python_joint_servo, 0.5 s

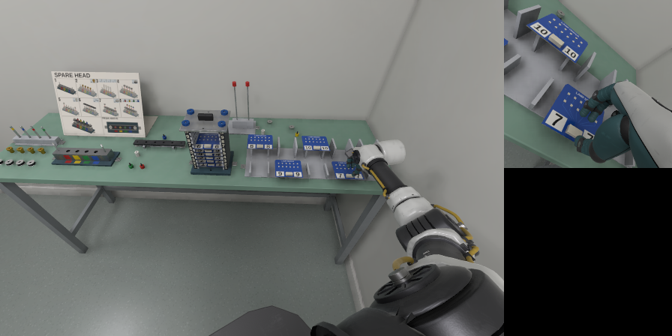R joints 13 52 60 45 -44 9, 434 -687 68, 5 -2 -100, 86 -50 5, 28, tips 15 25 124, 24 68 126, 6 68 125, -10 41 66, -21 39 60. Torso joints 413. Base. Head -28 45. Camera 66 -45 713, 62 -33 -71, -47 -88 0
arm.servo_j([0.226, 0.906, 1.042, 0.780, -0.761, 0.165])
arm.gripper.move(0.028)
arm.move_thumb(0.015, 0.025, 0.124)
arm.move_index(0.024, 0.068, 0.126)
arm.move_middle(0.006, 0.068, 0.125)
arm.move_ring(-0.010, 0.041, 0.066)
arm.move_little(-0.021, 0.039, 0.060)
torso.move(0.413)
base.move(0.000, 0.000, 0.000)
head.move(-0.487, 0.786)

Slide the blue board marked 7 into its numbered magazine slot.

arm.servo_j([0.261, 0.867, 0.974, 0.764, -0.731, 0.118])
arm.move_middle(0.006, 0.069, 0.125)
arm.move_little(-0.022, 0.040, 0.059)
